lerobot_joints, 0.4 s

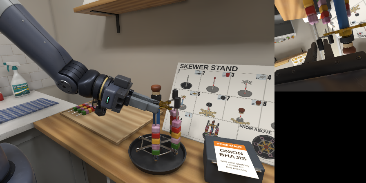R joints 27 20 125 -134 42 154, 407 -295 1117, 50 -79 -35, 85 53 0, 20. Torso joints 579. Base. Camera 103 -505 1272, 72 63 -30, 64 -76 -5
{"j1.pos": 26.8, "j2.pos": 19.7, "j3.pos": 125.2, "j4.pos": -133.6, "j5.pos": 41.6, "j6.pos": 153.6, "grip.pos": 18, "t1.pos": 579.0, "forward.pos": 0.0, "left.pos": 0.0, "turn_left.pos": 0.0}

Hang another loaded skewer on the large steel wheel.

{"j1.pos": 26.9, "j2.pos": 18.4, "j3.pos": 124.8, "j4.pos": -132.2, "j5.pos": 40.4, "j6.pos": 151.7, "grip.pos": 28, "t1.pos": 579.0, "forward.pos": 0.1, "left.pos": 0.2, "turn_left.pos": 0.0}
